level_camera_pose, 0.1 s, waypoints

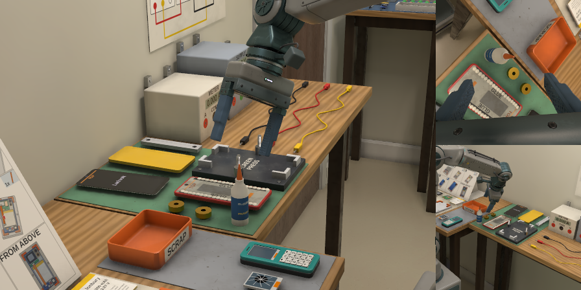R 30 409 1031, -30 87 -38, -80 -45 -39, 90. Base. Camera 539, -1 37 93, 100 2 0
R508602508470587462420455461090 B500500500

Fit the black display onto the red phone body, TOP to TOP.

R506596510487598484443480421090 B501500500
